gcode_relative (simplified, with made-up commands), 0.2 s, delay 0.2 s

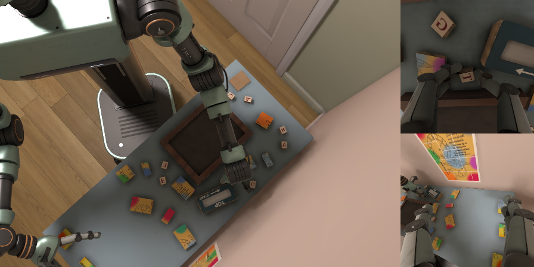R 596 -121 283, 41 68 -61, 74 -64 -22, 126, tips 0 -75 146, 12 74 147, -12 74 147. L 442 382 26, -1 2 -100, 40 -92 -2, 22, tips 0 20 145, 12 -18 146, -12 -20 146. Base. Camera 486 249 1361, -16 3 -99, 21 98 0

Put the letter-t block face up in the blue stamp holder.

T2 G91 G1 X0.2 Y0.5 Z7.9 A0.0 B0.0 C0.0 S5.1
T2 M100 (index) 0.0 1.1 0.2
T2 M100 (middle) 0.0 0.9 0.2
